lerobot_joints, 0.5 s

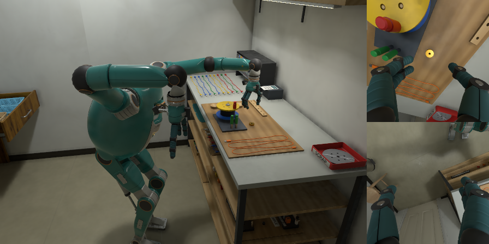R joints 52 133 -25 100 -51 90 96, 367 -485 296, 0 0 -100, 0 100 0, 126, tips 0 -75 146, 12 74 147, -12 74 147. L joints 105 57 -65 65 -90 97 74, 632 257 143, 0 -1 -100, 74 67 -1, 71, tips 0 51 145, 12 -37 147, -12 -37 147. Torso joints 402. Base. Camera 569 -1283 785, -20 87 -45, 98 21 -2
{"right_j1.pos": 51.9, "right_j2.pos": 132.9, "right_j3.pos": -24.9, "right_j4.pos": 100.3, "right_j5.pos": -51.3, "right_j6.pos": 90.1, "right_j7.pos": 96.1, "right_grip.pos": 100, "right_thumb_x.pos": 0.0, "right_thumb_y.pos": -74.9, "right_thumb_z.pos": 145.6, "right_index_x.pos": 11.5, "right_index_y.pos": 73.6, "right_index_z.pos": 146.7, "right_middle_x.pos": -11.5, "right_middle_y.pos": 73.6, "right_middle_z.pos": 146.7, "left_j1.pos": 105.1, "left_j2.pos": 56.9, "left_j3.pos": -64.7, "left_j4.pos": 64.9, "left_j5.pos": -90.3, "left_j6.pos": 97.1, "left_j7.pos": 73.7, "left_grip.pos": 56, "left_thumb_x.pos": 0.0, "left_thumb_y.pos": 51.2, "left_thumb_z.pos": 145.4, "left_index_x.pos": 11.5, "left_index_y.pos": -36.8, "left_index_z.pos": 146.6, "left_middle_x.pos": -11.5, "left_middle_y.pos": -36.9, "left_middle_z.pos": 146.5, "t1.pos": 401.5, "forward.pos": 0.0, "left.pos": 0.0, "turn_left.pos": 0.0}

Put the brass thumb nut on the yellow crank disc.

{"right_j1.pos": 52.0, "right_j2.pos": 132.9, "right_j3.pos": -25.0, "right_j4.pos": 100.3, "right_j5.pos": -51.2, "right_j6.pos": 90.1, "right_j7.pos": 96.0, "right_grip.pos": 100, "right_thumb_x.pos": 0.0, "right_thumb_y.pos": -74.9, "right_thumb_z.pos": 145.6, "right_index_x.pos": 11.5, "right_index_y.pos": 73.6, "right_index_z.pos": 146.8, "right_middle_x.pos": -11.5, "right_middle_y.pos": 73.6, "right_middle_z.pos": 146.8, "left_j1.pos": 98.9, "left_j2.pos": 52.4, "left_j3.pos": -66.7, "left_j4.pos": 60.9, "left_j5.pos": -93.9, "left_j6.pos": 88.6, "left_j7.pos": 71.3, "left_grip.pos": 37, "left_thumb_x.pos": 0.0, "left_thumb_y.pos": 33.4, "left_thumb_z.pos": 145.4, "left_index_x.pos": 11.5, "left_index_y.pos": -30.2, "left_index_z.pos": 146.6, "left_middle_x.pos": -11.5, "left_middle_y.pos": -30.4, "left_middle_z.pos": 146.6, "t1.pos": 401.5, "forward.pos": 0.2, "left.pos": -0.1, "turn_left.pos": 0.0}
